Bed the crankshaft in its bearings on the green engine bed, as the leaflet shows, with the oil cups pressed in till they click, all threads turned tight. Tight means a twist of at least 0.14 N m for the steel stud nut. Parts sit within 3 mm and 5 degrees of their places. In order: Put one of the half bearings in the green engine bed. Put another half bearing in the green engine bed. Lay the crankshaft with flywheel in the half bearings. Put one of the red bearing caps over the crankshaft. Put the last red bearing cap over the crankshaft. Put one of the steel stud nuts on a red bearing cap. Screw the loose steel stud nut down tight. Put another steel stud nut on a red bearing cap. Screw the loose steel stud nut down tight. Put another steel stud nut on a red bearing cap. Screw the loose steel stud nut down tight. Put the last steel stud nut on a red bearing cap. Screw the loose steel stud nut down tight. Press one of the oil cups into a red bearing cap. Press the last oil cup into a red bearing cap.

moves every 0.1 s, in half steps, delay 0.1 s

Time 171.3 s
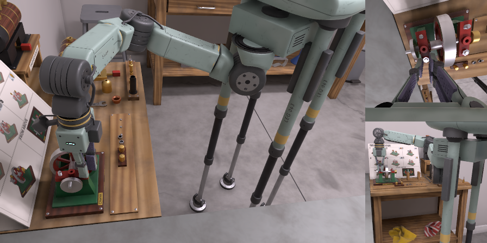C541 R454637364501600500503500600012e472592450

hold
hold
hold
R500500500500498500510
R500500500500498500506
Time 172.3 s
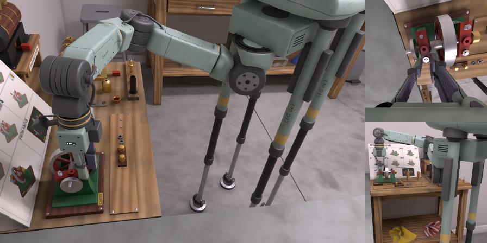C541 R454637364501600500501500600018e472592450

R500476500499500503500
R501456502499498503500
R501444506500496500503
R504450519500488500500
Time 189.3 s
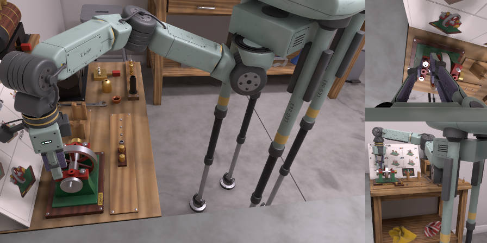C541 R439636361500600500444500583018e473588443

R503500498500418500500
R502500499500454500492
R498500501500518500500
R497500502500574500500
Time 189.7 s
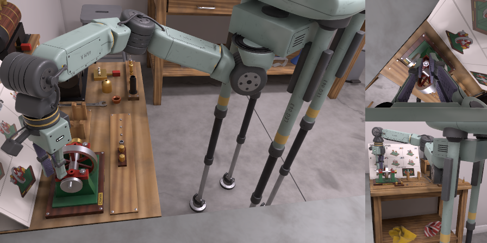C541 R439636361500600500421500562014e473589443

R497500502500600500500
R498500504500602500500
R498500504501582502500
R499500503501544502505e500500500
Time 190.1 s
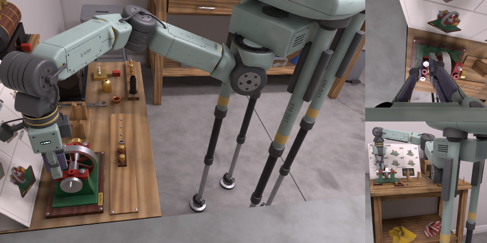C541 R439636361500600500478500597013e474587444

R500500500500482500500
R501500497500426500500
R502500496500398500500
R504500495500398500500
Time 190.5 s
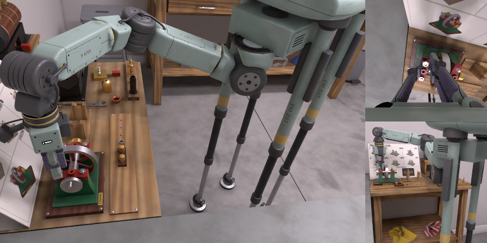C541 R439636361500600500451500587018e473588444

R502500496500422500500
R501500497500454500492
R499500503500518500500
R498500504500574500500
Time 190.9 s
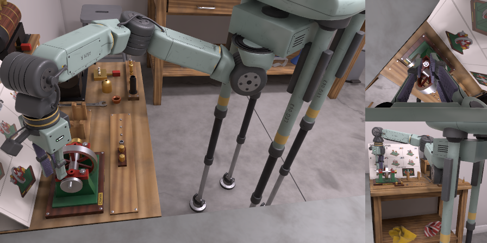C541 R439636360500600500418500557016e473591443

R498500504500600500500
R499500505502602499500
R499500503502578499496
R499500503500546500510
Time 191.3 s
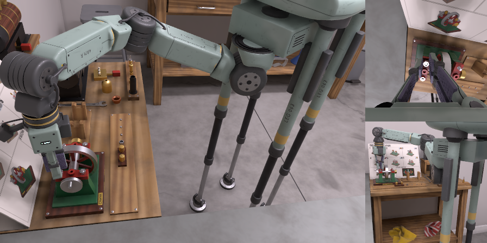C541 R439636361500600500472500596014e474588444

R500500500500484500504
R501500497500428500500
R504500495500398500500
R502500496501396502500
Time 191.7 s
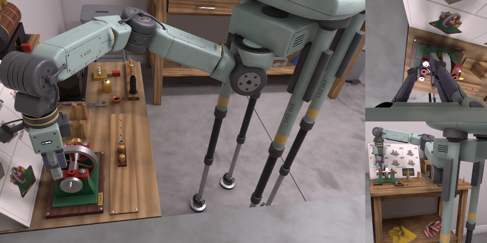C541 R439636361500600500452500588018e473588444

R503500498500418500500
R502500499500454500492
R498500501500518500500
R497500502500572500500
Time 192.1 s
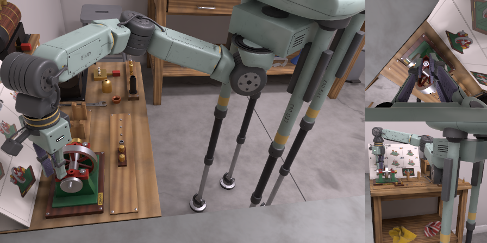C541 R439636361500600500418500557014e473591443

R495500503500602500500
R495500503500604500496
R495500503500584500500
R497500502501548502510
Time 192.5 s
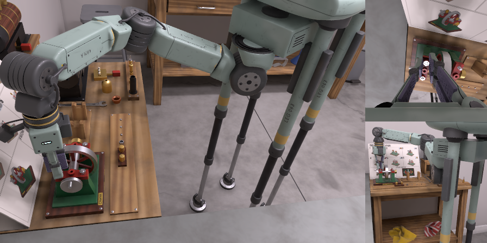C541 R439636361501600500471500596013e474588444

R497500499501486502505
R501500497500430500500
R502500496500400500500
R502500496500400500492
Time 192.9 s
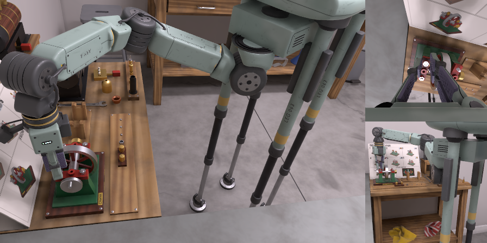C541 R439636361500600500451500587018e473588443

R503500498500426500500
R502500499500456500500
R500500500500482500500
R500500500500494500500
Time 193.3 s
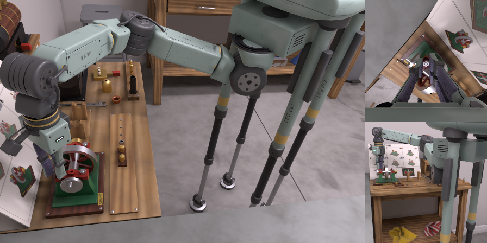C541 R439636361500600500417500556013e473590443

R500500500500500500497
hold
R500500500500508500500
R498500501500544500500
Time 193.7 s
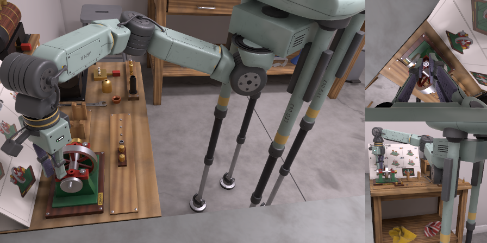C541 R439636361500600500417500556012e473591443

R497500502500586500500
R498500504500606500500
R498500504500604500500
R498500504500572500500
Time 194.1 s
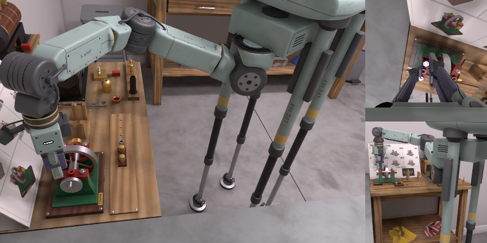C541 R439636361500600500463500593012e473589443

R499500503501534502505
R500500500501472502500
R501500497500420500500
R501500495500394500500
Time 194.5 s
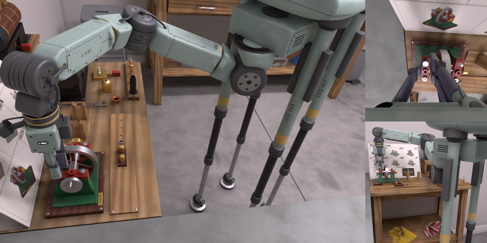C541 R439636361500600500461500592018e474588444

R502500496500394500500
R503500498500418500500
R502500499500452500492
R500500500500518500500
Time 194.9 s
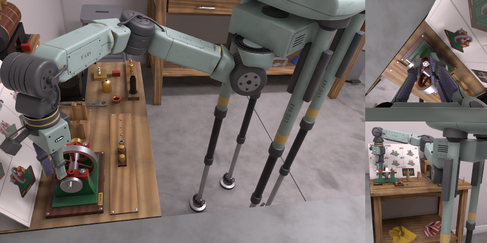C541 R439636361500600500416500555018e473590443

R498500501500576500500
R498500504500604500500
R498500504500608500500
R498500504500582500500
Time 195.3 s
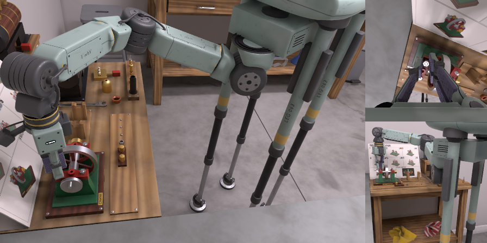C541 R439636361500600500457500590014e473589444

R499500503500548500510
R500500500500482500504
R501500497500424500500
R501500495500394500500
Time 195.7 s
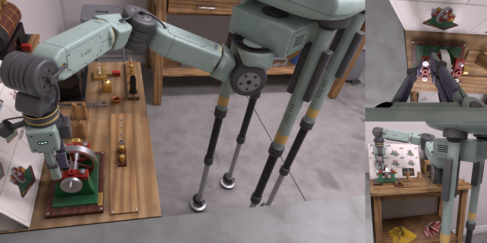C541 R439636361500600500470500595020e474587444

R502500496500392500500
R503500498500418500500
R502500499500454500492
R500500500500518500500
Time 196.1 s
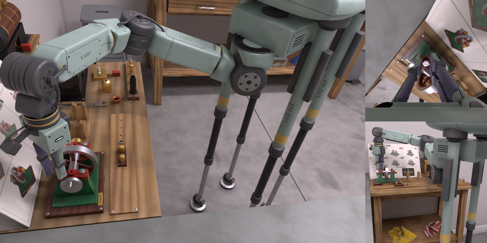C541 R439636361500600500418500557017e473590443

R497500502500576500500
R498500504500604500500
R498500504500608500500
R498500504500584500500
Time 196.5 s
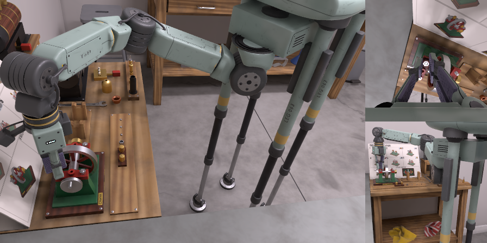C541 R439636361500600500465500594014e474588444

R499500503500548500510
R500500500501482502504
R501500497501424502500
R501500495502394499500
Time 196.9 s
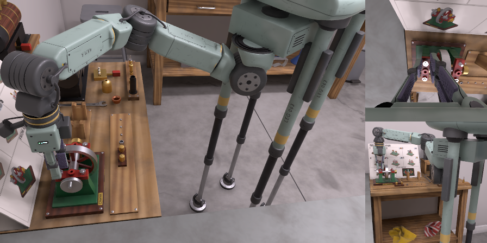C541 R439636361500600500470500595018e474587444

R502500496502394499500
R503500498500418500500
R502500499498452501492
R498500501500518500500
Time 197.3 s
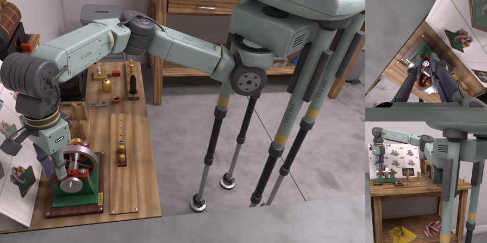C541 R439636361500600500416500555015e473590443

R497502502500576500500
R497500502500606500500
R496500505500608500500
R498500504500584500497
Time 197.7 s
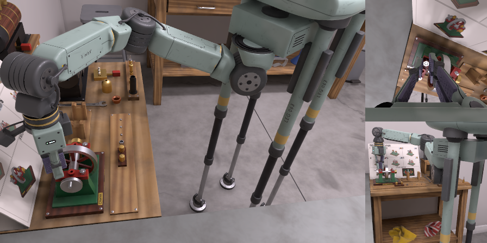C541 R439636361500600500457500590013e473589443

R499500503500548500505
R500500500500482500500
R501500497500424500500
R501500495501396502500
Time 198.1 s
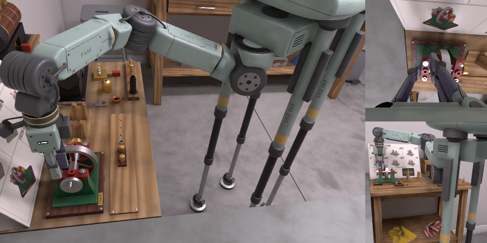C541 R439636361500600500469500595018e474587444

R502500496501394502500
R503500498500416500500
R502500499500454500492
R498500501500518500500
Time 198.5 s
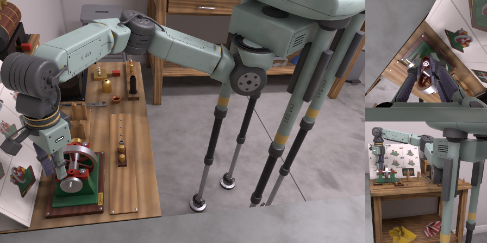C541 R439636361500600500417500556018e473590443

R498500501500576500500
R498500504500606500500
R498500504500606500500
R498500504500582500496
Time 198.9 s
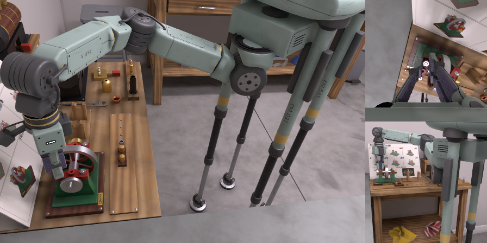C541 R439636361500600500457500590013e473589444

R499500503500548500510
R500500500500482500505
R501500497500424500500
R501500495500394500500
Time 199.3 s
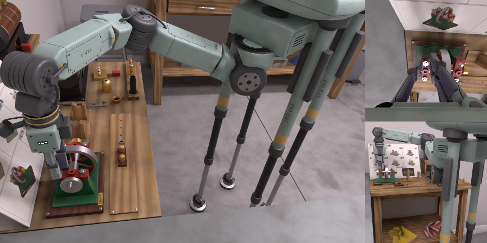C541 R439636361500600500461500592018e474588444

R502500496500394500491
R503502498500426500500
R502502499500458500500
R500502500500484500500
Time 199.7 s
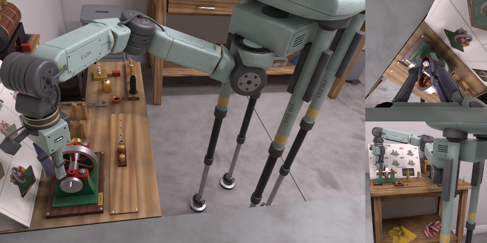C541 R439636361500600500419500559014e473590443

R500502500500494500500
hold
hold
R498500501500546500500
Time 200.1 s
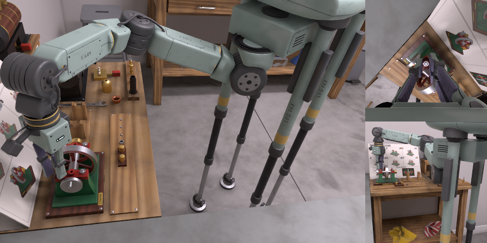C541 R439636361500600500417500555014e473590443

R498500504500592500500
R498500504500614500500
R499500505502606499500
R499500503502580499500
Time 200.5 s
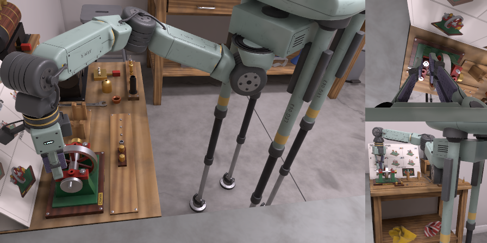C541 R439636361500600500465500594014e473588444

R499500503500538500510
R500500500500472500504
R501500497501418502500
R503502493501390502500
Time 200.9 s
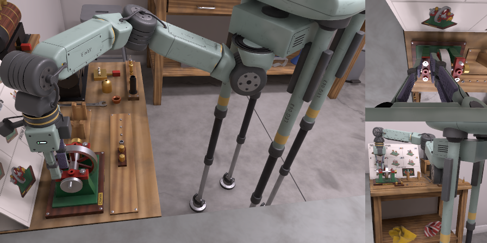C541 R439636362500600500472500596018e474587444

R504500495500394500500
R503500498500416500500
R500500500500452500492
R498500501500518500500
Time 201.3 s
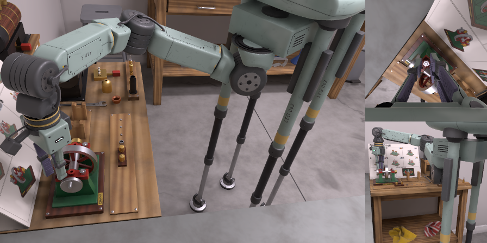C541 R439636361500600500419500558017e473590443

R497500502500578500500
R495500503500610500500
R495500503500612500500
R498500504500586500497
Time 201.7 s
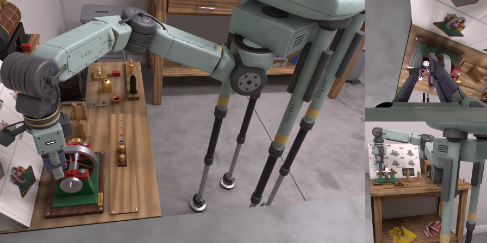C541 R439636361500600500469500595013e474588444

R498500504500548500505e499498503
R500500500501482502500
R501500497501422502500
R501500495500392500500
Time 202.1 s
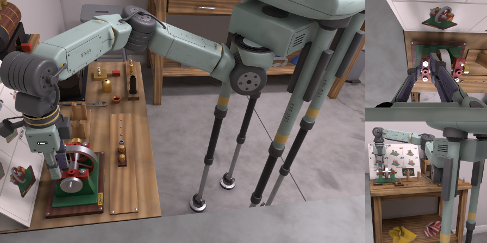C541 R439636361500600500464500593018e473588444

R502500496500390500500
R503500498500416500500
R502500499500452500492
R500500500500520500500
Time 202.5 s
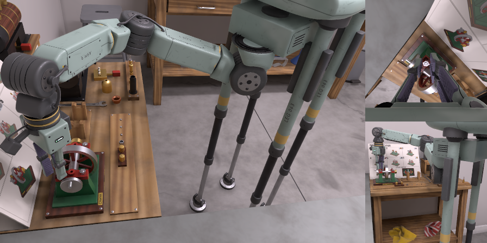C541 R439636361500600500417500556017e473591443

R498502501500580500500
R498500504500606500500
R498500504500608500500
R498500504500582500496
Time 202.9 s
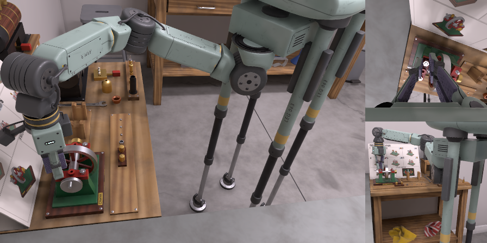C541 R439636361500600500460500592013e473589444

R499500503500548500510
R500500500500480500505
R501500497500422500500
R501500495500392500500
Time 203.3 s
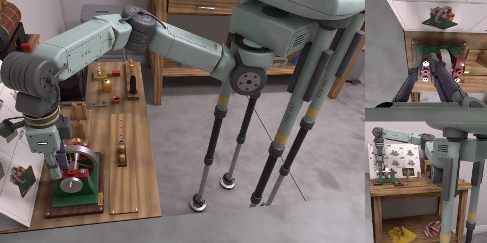C541 R439636361500600500472500596019e474588444

R502500496500392500500
R503500498500416500500
R502500499500454500491
R500500500500520500500
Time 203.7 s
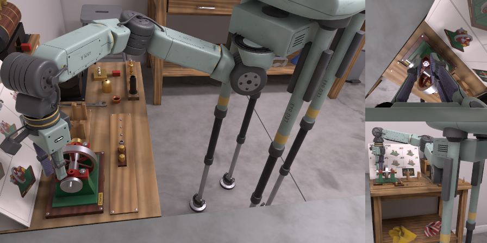C541 R439636361500600500419500558017e473591444

R497500502500578500500
R498500504500608500500
R498500504500610500500
R498500504502586499500
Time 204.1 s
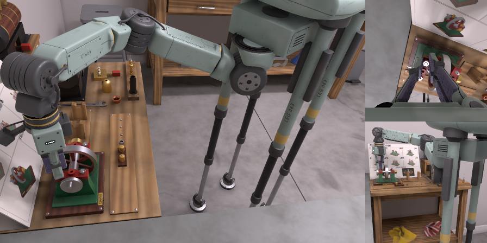C541 R439636361500600499460500592013e473589444

R499500503502548499510
R500500500501480502504
R501500497501420502500
R502500496500394500500
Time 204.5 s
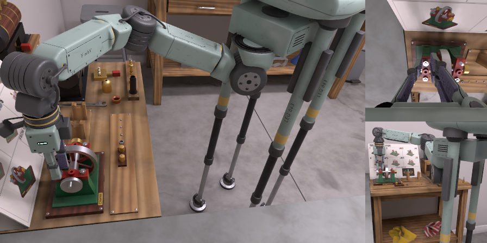C541 R439636361500600500463500593018e473588444

R502500496500390500500
R501500497500416500500
R501500497500454500492
R500502500500520500500
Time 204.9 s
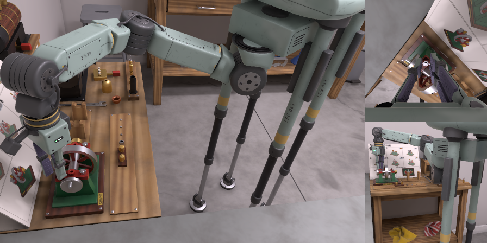C541 R439636361500600500418500558017e473590443

R498502504500578500500
R498502504500610500500
R499500505500610500500
R500500504500582500500
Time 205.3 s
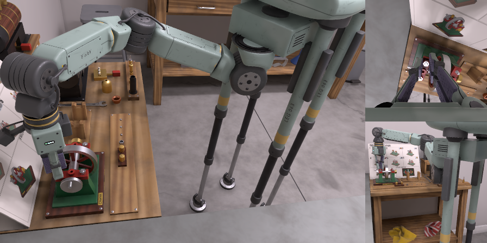C541 R439636361500600500470500595014e474588444

R499500503500546500510
R500500500502482499504
R501500497502422499500
R503502493500390500500
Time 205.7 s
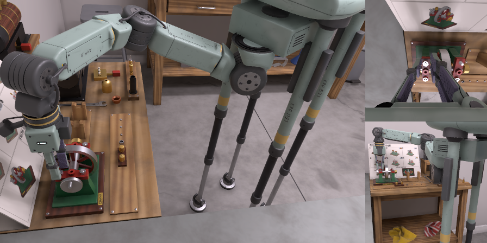C541 R439636361500600500464500593018e473588443

R502500496500392500492
R502500499500428500500
R500500500500466500500
R500500500500488500500
